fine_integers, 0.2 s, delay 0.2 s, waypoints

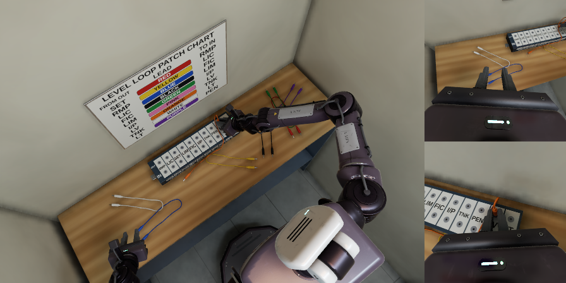R 652 -171 68, 67 27 -69, 38 -93 0, 10. L 415 366 239, 67 -24 -71, -34 -94 0, 29. Base. Camera 140 148 1319, 34 -17 -93, -57 -82 -5
65209,-17057,6789,-27054,-5300,-11575,958,41453,36586,23892,27486,-4775,11402,2877,0,0,0

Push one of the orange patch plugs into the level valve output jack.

64931,-17106,5789,-27115,-5334,-11313,14,41526,36537,23870,27483,-4568,11279,2877,12,15,-1
